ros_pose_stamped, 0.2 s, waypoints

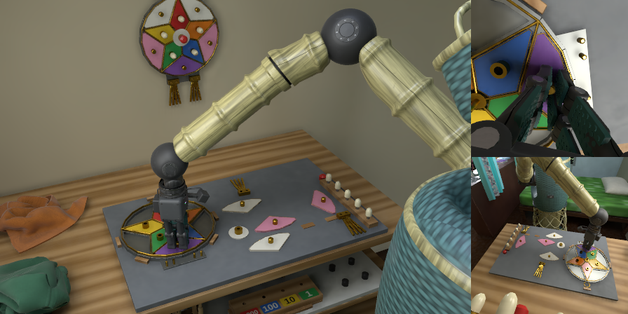R 686 228 829, -1 0 -100, -75 66 1, 7. Camera -221 667 1626, 72 -49 -49, -58 -81 -3
pose: {position: {x: 0.6862, y: 0.2276, z: 0.8291}, orientation: {x: 0.411, y: -0.912, z: -0.003, w: 0.002}}
gripper: {position: 0.0073}

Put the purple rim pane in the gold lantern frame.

pose: {position: {x: 0.6862, y: 0.2275, z: 0.8271}, orientation: {x: 0.411, y: -0.912, z: -0.003, w: 0.002}}
gripper: {position: 0.0215}
